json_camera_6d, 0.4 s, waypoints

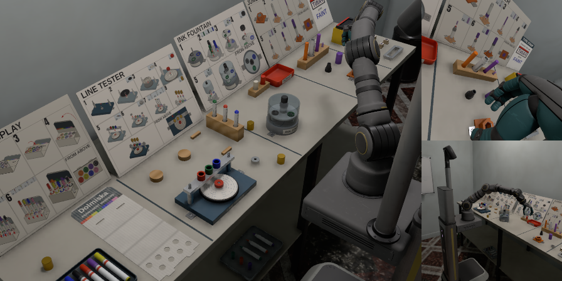R 522 -358 1873, 1 78 62, -13 -61 78, 38, tips 13 14 104, 20 65 105, 5 65 106. Base. Camera 1920, -1 -78 -62
{"arm": {"position": [0.522, -0.358, 1.873], "rotation": [-0.992, 0.084, -0.094, -0.126, -0.615, 0.778], "gripper": 0.038, "thumb": [0.013, 0.014, 0.104], "index": [0.020, 0.065, 0.105], "middle": [0.005, 0.065, 0.106]}, "base": [0.000, 0.000, 0.000]}

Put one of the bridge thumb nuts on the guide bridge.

{"arm": {"position": [0.524, -0.358, 1.875], "rotation": [-0.992, 0.082, -0.096, -0.126, -0.613, 0.780], "gripper": 0.038, "thumb": [0.013, 0.014, 0.104], "index": [0.020, 0.065, 0.105], "middle": [0.005, 0.064, 0.105]}, "base": [-0.006, -0.084, 0.000]}
